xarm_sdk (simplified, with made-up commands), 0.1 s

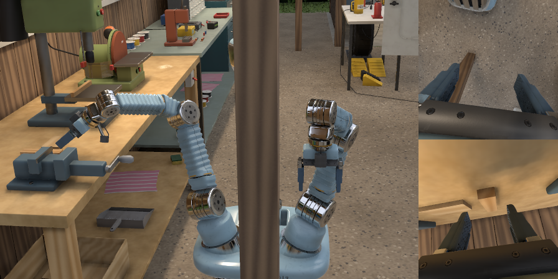R 168 -679 961, 0 -79 -61, 100 -1 0, 62. L 425 202 933, 0 0 -100, 0 100 0, 94. Camera 1903 157 1636, -92 -17 -35, -16 99 -4
right.set_servo_cartesian([168.0, -679.3, 961.3, 179.9, 52.2, 89.6])
right.set_gripper_position(561)
left.set_servo_cartesian([425.0, 202.4, 933.4, 180.0, -0.1, 180.0])
left.set_gripper_position(850)

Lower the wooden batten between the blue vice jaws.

right.set_servo_cartesian([168.5, -701.2, 939.4, 180.0, 52.1, 90.2])
left.set_servo_cartesian([424.8, 202.5, 933.5, 180.0, 0.0, 180.0])
